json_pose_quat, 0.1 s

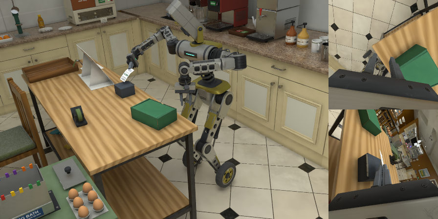R 293 -455 963, 76 59 -28, 39 -6 92, 0. L 441 272 962, 0 0 -100, 61 -79 0, 36. Base. Camera 1568 1429 1781, -57 -68 -46, -74 67 -8
{"right": {"position": [0.293, -0.455, 0.963], "rotation": [0.180, 0.454, 0.660, 0.571], "gripper": 0.000}, "left": {"position": [0.441, 0.272, 0.962], "rotation": [0.000, -0.947, -0.320, 0.001], "gripper": 0.036}, "base": [0.000, 0.000, 0.000]}

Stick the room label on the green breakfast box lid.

{"right": {"position": [0.284, -0.456, 0.983], "rotation": [0.186, 0.450, 0.660, 0.572]}}
